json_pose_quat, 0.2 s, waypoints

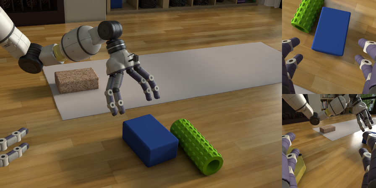R 448 -119 253, 15 99 -7, 99 -16 -3, 202, tips 29 -117 235, 29 116 235, -29 116 235, -29 -116 235. L 911 275 179, 40 -40 -83, -70 -71 1, 180, tips 29 103 235, 29 -103 234, -29 -103 234, -29 103 234. Camera 954 -978 924, -2 87 -49, 100 5 5
{"right": {"position": [0.448, -0.119, 0.253], "rotation": [0.450, -0.562, -0.468, -0.512], "gripper": 0.202, "thumb": [0.029, -0.117, 0.235], "index": [0.029, 0.116, 0.235], "middle": [-0.029, 0.116, 0.235], "ring": [-0.029, -0.116, 0.235]}, "left": {"position": [0.911, 0.275, 0.179], "rotation": [0.115, 0.885, -0.360, 0.270], "gripper": 0.180, "thumb": [0.029, 0.103, 0.235], "index": [0.029, -0.103, 0.234], "middle": [-0.029, -0.103, 0.234], "ring": [-0.029, 0.103, 0.234]}}

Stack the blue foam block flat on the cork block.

{"right": {"position": [0.448, -0.119, 0.254], "rotation": [0.450, -0.563, -0.468, -0.511]}, "left": {"position": [0.943, 0.236, 0.175], "rotation": [0.128, 0.864, -0.402, 0.274], "index": [0.029, -0.103, 0.235]}}
